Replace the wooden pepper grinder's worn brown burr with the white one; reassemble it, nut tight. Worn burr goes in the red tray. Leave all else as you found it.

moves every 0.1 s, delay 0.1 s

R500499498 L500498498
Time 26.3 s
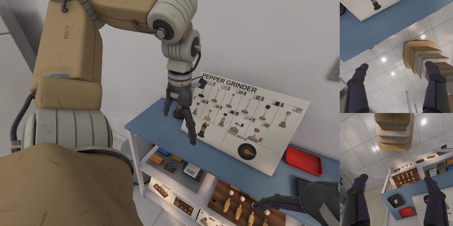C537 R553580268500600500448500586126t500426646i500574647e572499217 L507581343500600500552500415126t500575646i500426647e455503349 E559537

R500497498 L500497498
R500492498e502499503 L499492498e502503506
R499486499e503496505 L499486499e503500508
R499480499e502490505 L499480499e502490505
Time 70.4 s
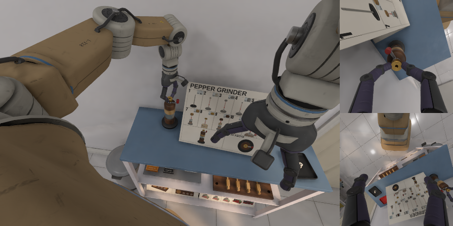C549 R540575285500600500425500566126t500426646i500574647e575500245 L501629385500600500459500409019t500518645i500483646e467541348 E541549

L500498497501444500500
L500499497501464500500
L500499497500486500500
hold
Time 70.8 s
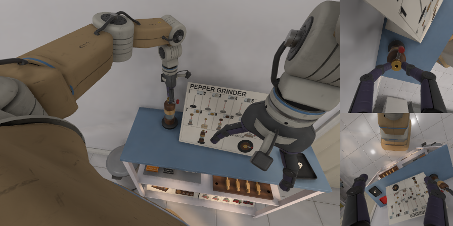C549 R540576285500600500425500566126t500426646i500574647e575500245 L501629385500600500521500402019t500518645i500483646e467543348 E541549

hold
L500498497
L500496497
L500494497
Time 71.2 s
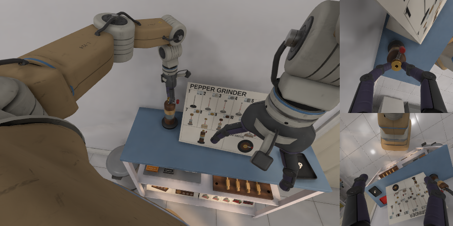C549 R540576285500600500425500566126t500426646i500574647e575500245 L501629385500600500522500402019t500518645i500483646e467543348 E541549

L500493497
L500493497
hold
hold
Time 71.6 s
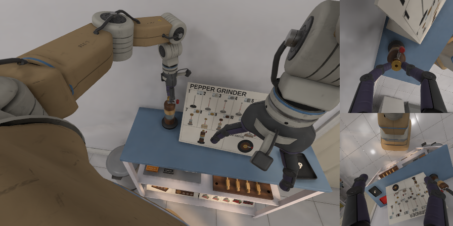C549 R540576285500600500425500566126t500426646i500574647e575500245 L501628385500600500522500402019t500518645i500483646e467542348 E541549

hold
hold
hold
hold
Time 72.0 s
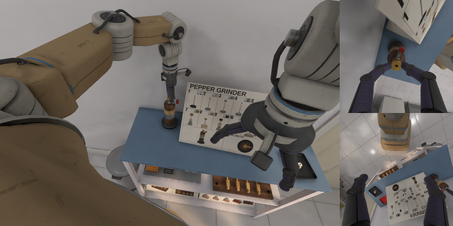C549 R540576285500600500425500566126t500426646i500574647e574500245 L501627385500600500522500402019t500518645i500483646e467542348 E541549

L498499497
hold
hold
hold
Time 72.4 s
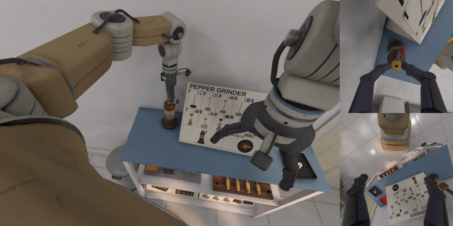C549 R540576285500600500425500566126t500426646i500574647e574500245 L501627385500600500521500402019t500518645i500483646e466542348 E541549

L496489496500502500500
L490481495500507500500e486486503
L475483491500518500500
L460492487500527500500
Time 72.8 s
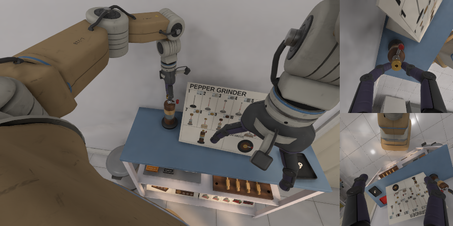C549 R540575285500600500425500566126t500426646i500574647e574500244 L498622385500600500514500401019t500518645i500483646e458536350 E541549

L455507488500529499500
L456523490499528500500
L463535493499524501500
L471541496500522500500
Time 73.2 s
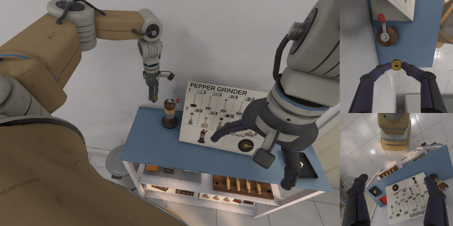C549 R540574285500600500425500566126t500426646i500574647e575499244 L481628381500600500474500404019t500518645i500483646e441539350 E541549

L477546498500520500500
L481548500500518500500e504522497
L485550501501518500500e511524497
L489550502501518499500e518527497
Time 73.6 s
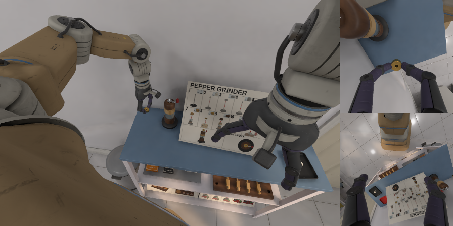C549 R540575285500600500425500566126t500426646i500574647e575500245 L471649381499600499448499415019t500518645i500483646e441549349 E541549

L493549502501517499500
L497542502501514499500
L499530500501509500500
L500517500
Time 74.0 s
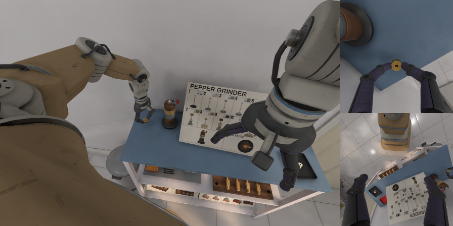C549 R540576285500600500425500566126t500426646i500574647e575500245 L468670382500600499430499429019t500518645i500483646e450562346 E541549

L500506499
hold
hold
Lt500492497i500511496
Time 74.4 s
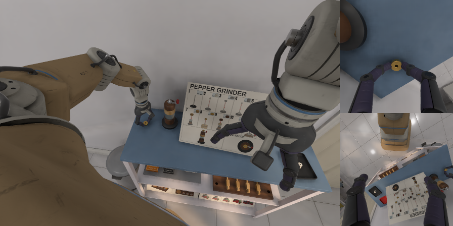C549 R540576285500600500425500566126t500426646i500574647e575500245 L468673383500600500429500430019t500518645i500483646e451564346 E541549

Lt500499500i500501500
Lt500502500i500498500
Lt500504500i500496500
Lt500508500i500492500
Lt500509500i500491500
Lt500505500i500494500
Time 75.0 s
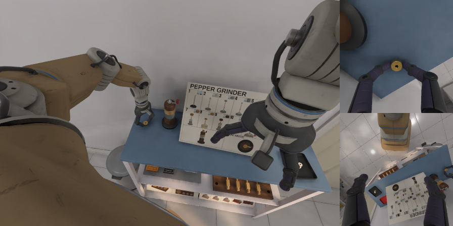C549 R540576285500600500425500566126t500426646i500574647e575500245 L468673383500600500429500430031t500524646i500477646e451564345 E541549

hold
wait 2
L500498498
L500497498499498498500t500506500i500493500
L502492497493486491500t500518500i500481500
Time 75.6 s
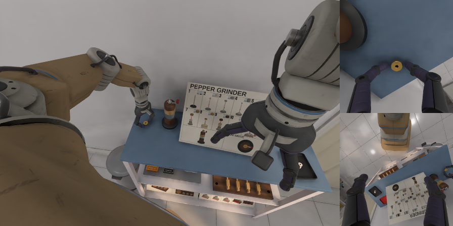C549 R540576285500600500425500566126t500426646i500574647e575500245 L468673383500600500429500430038t500528646i500473646e451564345 E541549

L504487496487473482500t500521500i500479500
L508486493485465474500
L512487490486461468500t500507500
L515489488490461466500
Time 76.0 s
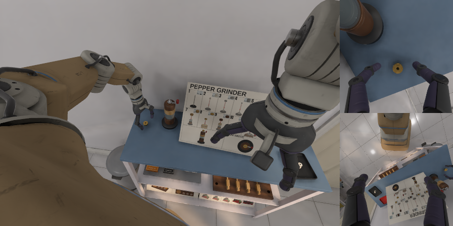C549 R540576285500600500425500566126t500426646i500574647e574500245 L472669381530595489462501408079t500548646i500453647e439567343 E541549

L518488489495461466500
L521487490500463467500
L523488491504464468500e455523460
L522490491508467471500
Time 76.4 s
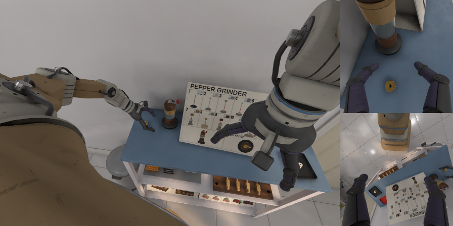C549 R540576285500600500425500566126t500426646i500574647e575500245 L481666378567574507510500400082t500549646i500451646e419572334 E541549

L521492491510469473500
L517495493512470476500
L514497496513472479500
L511499497511478485500
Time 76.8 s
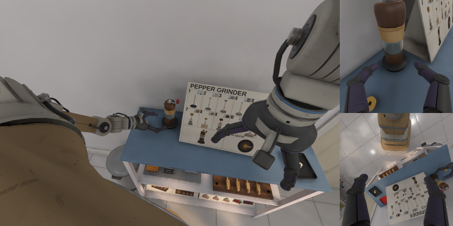C549 R540575285500600500425500566126t500426646i500574647e575500245 L490662377577539551556500417082t500549646i500451646e415591313 E541549

L507499498507487492500
L505499499504494496500
hold
hold
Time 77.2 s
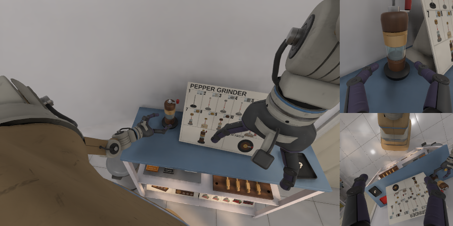C549 R540575286500600500425500566126t500426646i500574647e575500245 L492661377571526566568500427082t500549646i500451646e420597307 E541549

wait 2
L500498498
hold
L501497499
hold
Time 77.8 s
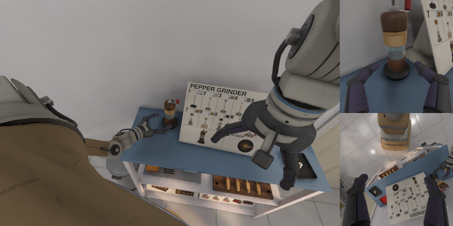C549 R540575285500600500425500566126t500426646i500574647e575500245 L493661377570525566569500427082t500549646i500451646e420597307 E541549

L501498499
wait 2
L507501506t500493500i500505500
L515504513
L519505517i500505500
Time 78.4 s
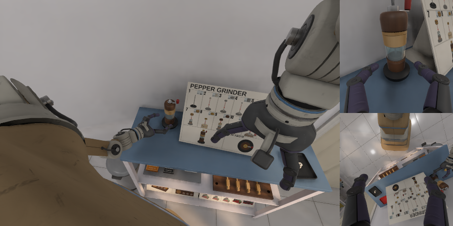C549 R540575286500600500425500566126t500426646i500574647e575500245 L495662380571525566569500427077t500546646i500453646e425599308 E541549

L517505515i500505500
L510502509t500496500i500505500
Lt500496500i500505500
Lt500495500i500505500
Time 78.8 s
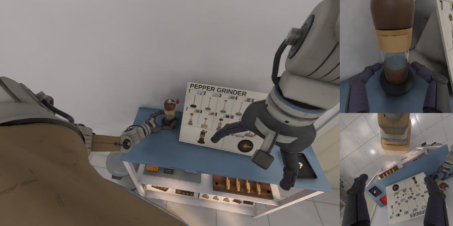C549 R540575285500600500425500566126t500426646i500574647e574500245 L500664385571525566568500427066t500541646i500459646e432600310 E541549

Lt500495500i500505500
Lt500495500i500505500
Lt500495500i500505500
Lt500495500i500505500
